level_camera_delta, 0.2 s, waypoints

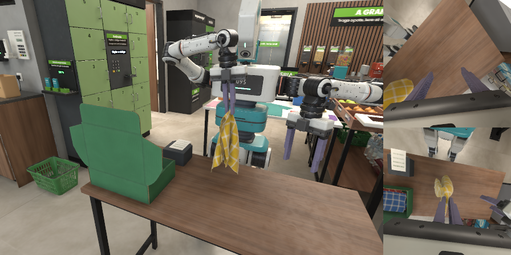R 153 228 767, 12 99 -5, 91 -13 -39, 10. L 383 365 624, -2 100 -5, 52 -4 -85, 90. Base. Camera 558, 1 36 93, 100 -2 0

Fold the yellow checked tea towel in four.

R500519496500500501495 L500500500 B500500500
